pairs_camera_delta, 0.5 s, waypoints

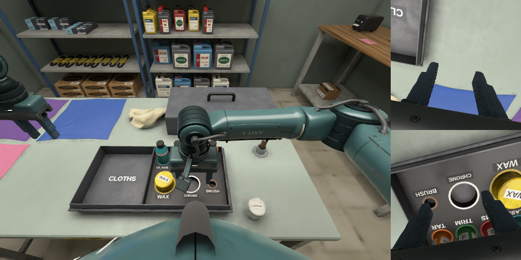R -4 138 471, 0 70 71, -100 -1 0, 68. L -439 12 486, -1 71 70, -100 -2 1, 48. Base. Head 0 45. Camera 538, 0 -71 -71

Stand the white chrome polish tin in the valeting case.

R: position x=+180 y=+49 z=-24 rotation rx=+0.1 ry=+0.4 rz=-0.3 grip=+2 | L: position x=+0 y=+0 z=+0 | base forward=+0 left=+0 turn_left=+0.0 | head pan=-0.1 tilt=-0.1
